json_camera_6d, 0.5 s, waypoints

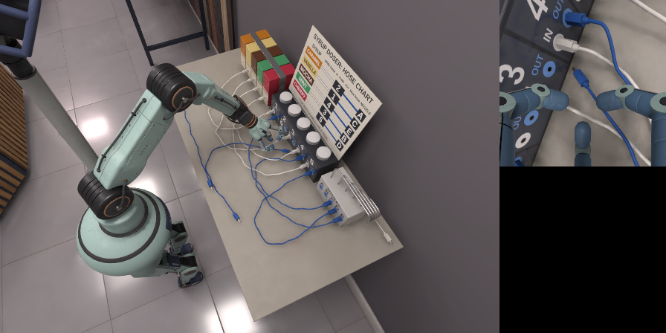R 109 -104 1228, 65 47 59, -75 48 45, 33, tips 0 -24 133, 20 12 132, -21 12 132. Base. Camera 1086, -1 -49 -87
{"arm": {"position": [0.109, -0.104, 1.228], "rotation": [0.078, 0.738, -0.670, -0.753, 0.484, 0.446], "gripper": 0.033, "thumb": [0.000, -0.024, 0.133], "index": [0.020, 0.012, 0.132], "middle": [-0.021, 0.012, 0.132]}, "base": [0.000, 0.000, 0.000]}

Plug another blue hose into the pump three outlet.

{"arm": {"position": [0.112, -0.105, 1.238], "rotation": [-0.238, 0.827, -0.509, -0.734, 0.190, 0.652], "gripper": 0.033, "thumb": [0.000, -0.024, 0.132], "index": [0.021, 0.012, 0.132], "middle": [-0.021, 0.012, 0.132]}, "base": [0.000, 0.000, 0.000]}
